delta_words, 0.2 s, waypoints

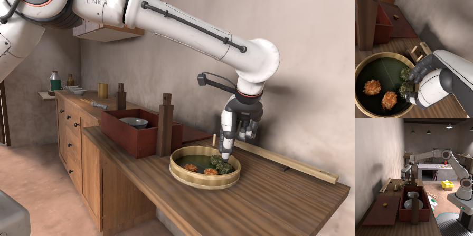R 164 224 583, -6 100 -1, 25 3 97, 33, tips 21 40 177, 34 94 178, 9 94 178, -14 57 94, -30 55 85. Base. Camera 307, 2 22 98, 100 -8 0

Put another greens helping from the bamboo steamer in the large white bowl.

R right 1 down 1 near 2 tipaway 0t500500500i500500500m500500500r500500500l500500500 B500500500
